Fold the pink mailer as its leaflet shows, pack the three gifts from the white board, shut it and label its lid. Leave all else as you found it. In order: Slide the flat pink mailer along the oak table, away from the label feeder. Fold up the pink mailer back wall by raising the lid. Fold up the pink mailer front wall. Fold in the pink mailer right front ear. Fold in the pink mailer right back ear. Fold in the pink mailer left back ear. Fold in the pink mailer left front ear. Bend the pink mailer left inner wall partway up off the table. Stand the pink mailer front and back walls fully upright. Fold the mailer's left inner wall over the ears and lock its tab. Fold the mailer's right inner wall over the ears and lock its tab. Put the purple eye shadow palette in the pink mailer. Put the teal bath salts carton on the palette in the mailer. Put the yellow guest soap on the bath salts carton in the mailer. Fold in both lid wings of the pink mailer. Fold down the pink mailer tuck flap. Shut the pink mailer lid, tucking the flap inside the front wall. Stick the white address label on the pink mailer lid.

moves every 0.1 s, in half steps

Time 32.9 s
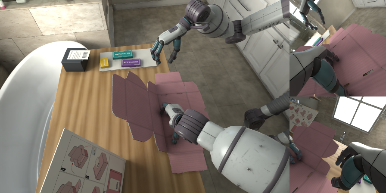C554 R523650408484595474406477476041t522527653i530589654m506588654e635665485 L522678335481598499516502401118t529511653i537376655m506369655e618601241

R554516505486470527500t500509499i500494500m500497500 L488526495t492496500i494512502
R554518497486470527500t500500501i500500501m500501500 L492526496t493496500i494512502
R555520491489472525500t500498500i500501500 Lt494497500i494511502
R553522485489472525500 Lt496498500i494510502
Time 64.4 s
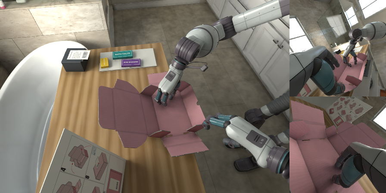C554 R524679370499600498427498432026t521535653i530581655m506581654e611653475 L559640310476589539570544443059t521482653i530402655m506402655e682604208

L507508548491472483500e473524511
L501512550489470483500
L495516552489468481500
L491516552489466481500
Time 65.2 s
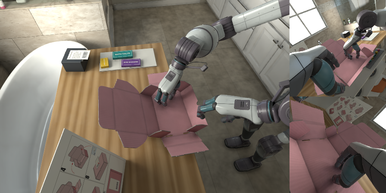C554 R524679370499600499427498432026t521535653i530581655m506581654e611653475 L560646329486597518595518475059t521482653i530402655m506402655e659622221

L485530545487468481500
L486534543487468481500
L486534543487468481500e416530573
L486536541487470479500e418518572
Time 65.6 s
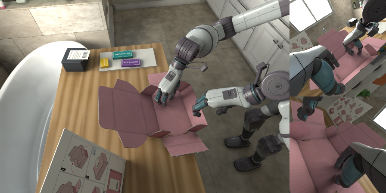C554 R524679370499600499427498432026t521535653i530581655m506581654e611653475 L559651337496600508600505497059t521482653i530402655m506402655e642630235

L484538543489470481500e420508568
L483544545489474483500
L484540537491480487500
L489524521
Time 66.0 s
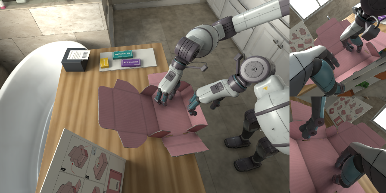C554 R524679370499600499427498432026t522535653i530581655m506581654e611653475 L557658345506600502599494515059t521482653i530402655m506402655e629633248

hold
hold
hold
L494534498500500494500
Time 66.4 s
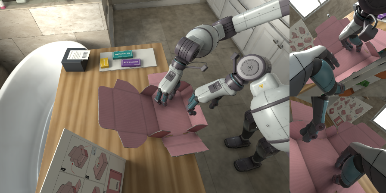C554 R524679370499600499427498432026t521535653i530581655m506581654e611653475 L557659346506600501598493516059t521482653i530402655m506402655e628634250

L492562498503500488500
L492582498503500484500
L488572497503500486500e508516506
L472546496503500488500
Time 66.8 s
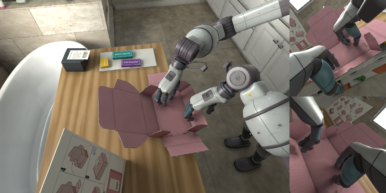C554 R524679370499600499427498432026t521535653i530581655m506581654e611653475 L556672346516599502597484516059t521482653i530402655m506402655e630638251

L454516493503500490500
L442498491503500490500
L442500491501500488500
L443498489501500488500
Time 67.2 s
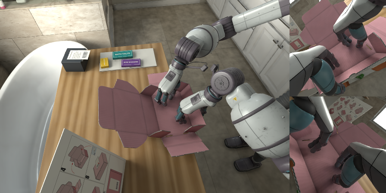C554 R524679370499600499427498432026t521535653i530581655m506581654e611653475 L547673344523597504596477516062t521484653i530402655m506402655e626636254

L444502491503500490500
L462514494t501496500
L482524497t501495500
L494526498t501495500
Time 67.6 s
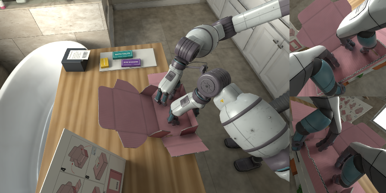C554 R524679370499600498427498432026t521535653i530581655m506581654e611653475 L540674343528596505595472515062t521484653i530402655m506402655e623635257

R500528500 L496526498e504502498
R500514500
R498496500 Lt500496500i500497500
R498460500t502496502 L500520500498500496500i500496500
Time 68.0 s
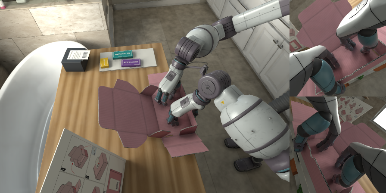C554 R524678370499600498427498432026t522535654i530581655m506581654e611653475 L540675343525597505595474515058t522483653i530405654m506403654e623635256

R498422500t501497501 Li500495500
R498400500t499501499 Li500494501
R498406502498502498500i500501500 Li500493501m500498501
R495428518488506491500t499499499i500504500m500504500 Li500493501
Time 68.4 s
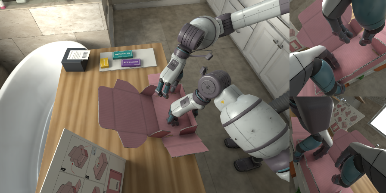C554 R524661370498600497426497432027t522533654i530581655m506581654e606647476 L540675343525597505595474516058t521483653i530405654m506402654e623635256

R494452536479512483500t499494500i500507500m500507500 Li500492501
R493470552473516476500t500490500i500510500m500510500 Lt500496500
R489476553471516474500t500489500i500511500m500511500 Li500491501
R487488555473516474500t500488500i500512500m500512500 Li500490501m500498500
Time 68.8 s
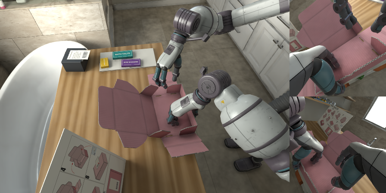C554 R524652378510598480420496440046t521525654i530591655m506591654e609647481 L540675343525597504595474516058t521482653i530405654m506402654e623635256

R485498555473516476500t500488500i500511500m500512500 Lt501496500
R483506557473518476500t500488500i500511500m500511500 Li501489501m500498500
R483512557471518476500t500488500i500511500m500511500e534512530 Lm500498501
R483514557471516476500t500488500i500512500m500511500 Li501488501
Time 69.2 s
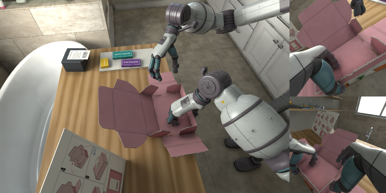C554 R522651388522589460413500451074t521511654i530605655m506605654e615649486 L540675343525597505595474515058t521482653i530404654m506401654e623635256

R481514557473516476500t500488500i500511500m500511500
R479516557473516476500t500489500i500511500m500511500 Li501487501
R475518553473516476500t500489500i500511500m500511500
R469526544471516476500t500491499m500510500
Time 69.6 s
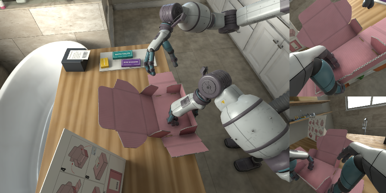C554 R519653398530576442408505460103t521496654i530620655m506619655e621652490 L540675343525597505595474515058t521481653i530404654m506401654e623635256

R462532534471516476500i500505500 Lt500498500i501486501
R455540520473516476500m500503500
R452542507473518476500t500499500 Lm500499501
R450544497473518476500 Li501485501
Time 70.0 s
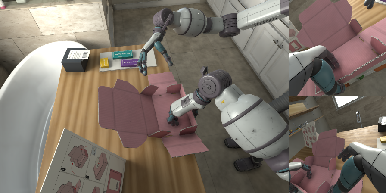C554 R512658402533557425406514469114t521491653i530625655m506625655e622656485 L540675343525597505595475515058t521481653i530404655m506401655e623635256

R452546495473518476500 Lt500499500
R450544491473516476500 Li501484501m500500501
R453544487473516476500
R457540478473518476500 Li501483500
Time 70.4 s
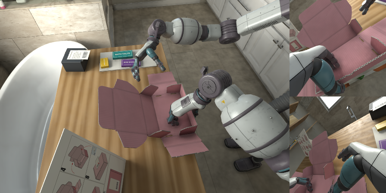C554 R503665400532536412406524476114t521491653i530625655m506625655e620660476 L540675343525597504595475515058t521481653i530404655m506401655e623635256

R466536466475518477500
R481528443479514481500 Li501482500m500499500
R494520430485510487500 Lt500499501i501481500
R501512446490506493500 Lm500500499
